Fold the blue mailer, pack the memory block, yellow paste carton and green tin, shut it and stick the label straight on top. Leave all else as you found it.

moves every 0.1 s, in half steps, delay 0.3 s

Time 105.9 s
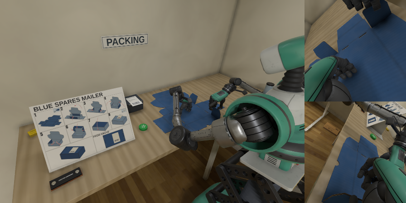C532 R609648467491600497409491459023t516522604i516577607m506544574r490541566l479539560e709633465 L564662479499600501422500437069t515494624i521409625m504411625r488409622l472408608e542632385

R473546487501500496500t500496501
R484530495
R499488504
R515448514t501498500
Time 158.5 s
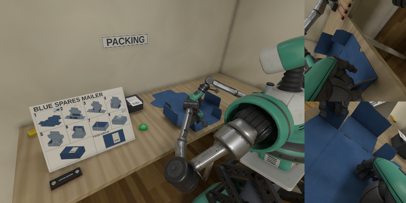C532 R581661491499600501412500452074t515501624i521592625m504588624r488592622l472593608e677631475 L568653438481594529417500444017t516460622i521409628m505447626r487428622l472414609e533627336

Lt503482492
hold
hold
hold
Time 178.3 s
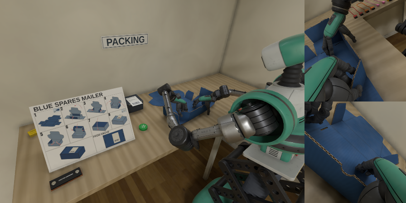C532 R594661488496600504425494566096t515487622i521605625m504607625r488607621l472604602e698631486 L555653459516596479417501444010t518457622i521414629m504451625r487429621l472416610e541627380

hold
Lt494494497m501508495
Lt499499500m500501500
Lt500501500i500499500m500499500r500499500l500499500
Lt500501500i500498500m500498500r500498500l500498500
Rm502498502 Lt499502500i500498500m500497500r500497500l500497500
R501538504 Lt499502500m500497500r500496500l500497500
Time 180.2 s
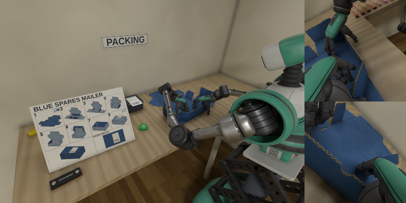C532 R594662488496600504425494566096t515487622i521605625m504607625r488607621l472604602e698631487 L556653460515597480418501442055t515482624i521399626m504424625r487423621l473418611e541627381

Rm501496502 L501502518506494505500i500504500
L501502518503494503500i500504500
Rm501496503 L501502518503494503500i500504500
L501502518505496503500i500504500
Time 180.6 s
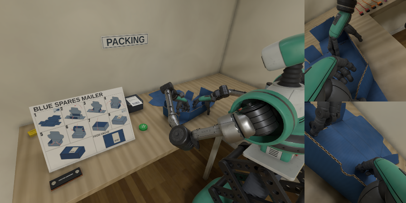C532 R594662488496600504425495566096t515487622i521605625m504607625r488607621l472604602e698631487 L557652463513598484421500439053t515483624i521405625m504424625r487423621l472422609e541627381

L501502518505496503500i500504500
L501502518503494503500i500505500
L501502516503494503500i500505500
Li500505500
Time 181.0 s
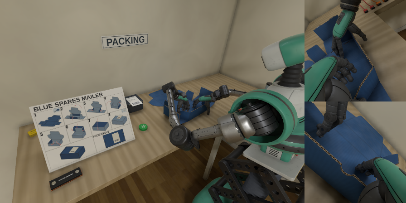C532 R594661488496600504425494566096t515487622i521605625m504607625r488607621l472604602e698631487 L558652466511599488423500436051t515482624i521409625m504424625r487423621l472421610e541628381

Rm502496502 Li500504500
Li500504500
Li500504500
Li500505500
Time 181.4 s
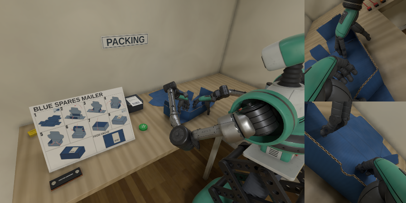C532 R594661488496600504425494566096t515487622i521605625m504607625r488607621l472604602e698631487 L558652468509599490425500433048t515482624i521415625m504424625r487423621l472421610e542628381

Rm501495502 Li500505500
L496504508i500504500
L495506510
L495506510
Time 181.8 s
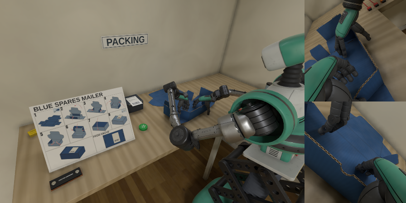C532 R594661488496600504425494566096t515487622i521605625m504607625r488607621l472604602e698631487 L558652468509599490425500433045t515482624i521421625m504424625r487423621l472421610e542628381

Rm501495501
hold
hold
hold
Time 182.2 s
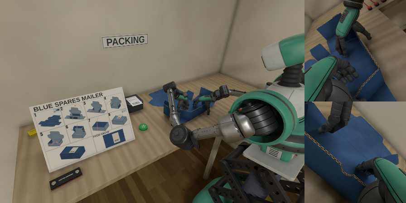C532 R594661488496600504425494566096t515487622i521605625m504607625r488607621l472604602e698631487 L558652469509599490425500433044t515482624i521423625m504424625r487423621l472421610e542628382

hold
Rm502495503
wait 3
Rm501494502
hold
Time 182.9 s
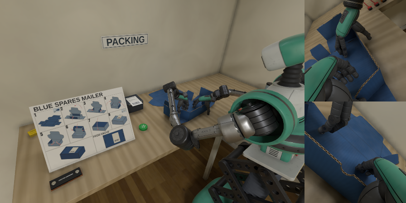C532 R594662488496600504425494566096t515487622i521605625m504607625r488607621l472604602e698631487 L558652469509599490425500433044t515482624i521424625m504424625r487423621l472421610e542628382

L500504506t500497500i500503500m500503500r500503500l500502500
Rt499506502 L514504517t500495500i500505500m500504500r500505500l500504500
L521506527m500504500
L503506530503500503500t500496500i500505500m500504500r500504500l500504500
R503538501 L479504527506500506500i500501500m501500500r500503500l500504500
R503540501 L455504524509500510500t501488498i500506499m501503500
L441502526512500511500t502478494i500511498m500505499
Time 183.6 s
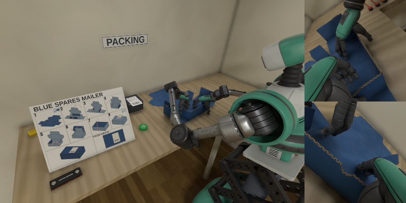C532 R594662488496600504425494566096t515486622i521605625m504606625r488607621l472604602e698631487 L560653472509599490425500433036t515479624i521428625m504428625r487427621l472424610e543628384

Rt499507501m502496503 L436504530514500512500t502473491i500515496m500508498
L440506535517500514500t499503501i500499500m499500500
L446506544514500512500t498517504i500492502m500497501
L452510548511500509500t498520506
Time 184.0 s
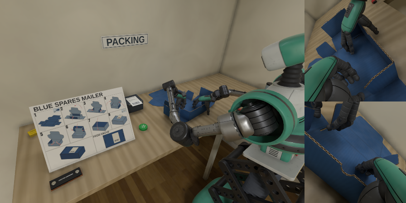C532 R594662488496600504425494566096t515486622i521605625m504606625r488607621l472604602e698631486 L553653477503600497425500433021t516468623i520434625m504431625r487430621l472428610e542626386

L456512553509500508500
L461512550506500506500
L476506530504500505500
L490504514
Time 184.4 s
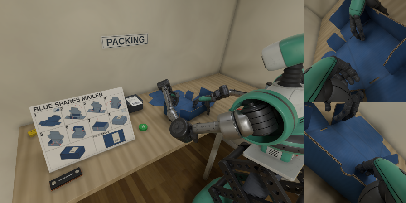C532 R594661488496600504425494566096t515487622i521605625m504607626r488607621l472604602e698631486 L541653485494600507425500434025t515472624i521433625m504431625r487430621l472428610e542623390

hold
hold
Rm501496502
Lt500495500i500503500m500503500r500502500l500503500
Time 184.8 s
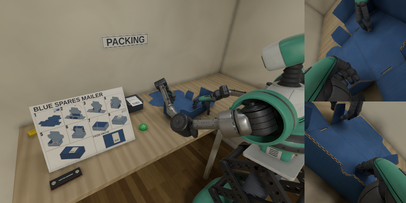C532 R594661488495600504425494566096t515486622i521605625m504606626r488607621l472604602e698631486 L536654491490599510425500434029t515475625i521432625m504431625r487430621l472428610e543621395

Lt500493500i500505500m500504500r500504500l500505500
Lm500504500l500506500
Rm502496501 Lt500495500i500505500m500504500r500504500l501506500
Lt500495500i500505500m500504500r500504500l501506500
Lt500495500i500505500m500504500r500504500l500506500
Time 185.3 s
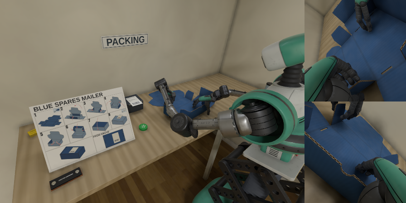C532 R594661488495600504425494566096t515486622i521605625m504606626r488607621l472604602e698631486 L536654491490599510425500433021t515471625i521435625m504434625r487433621l472432610e543621395

Lt500495500i500505500m500504500r500504500l500506500
Lt500495500i501505500m500504500r500504500l500506500
Lt500495500i501506500m500505500r500504500l500506500
Lt500495500i500506500m500505500r500504500l500505500
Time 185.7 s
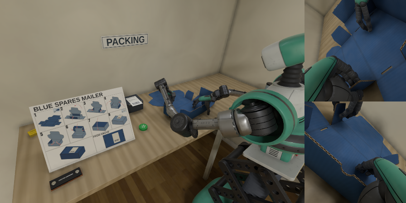C532 R594662488496600504425494566096t515486622i521605625m504607625r488607621l472604602e698631487 L536654491490599510425500433010t515465625i520441625m504439625r487437621l472439610e543621395

Li500505499m500505500r500504500
Rm502496503 Lt500499499i500501499m500505500r500504500
Li500500499m500505500r500504500
Lt501487496i499508498m500501499r500508500l500503500
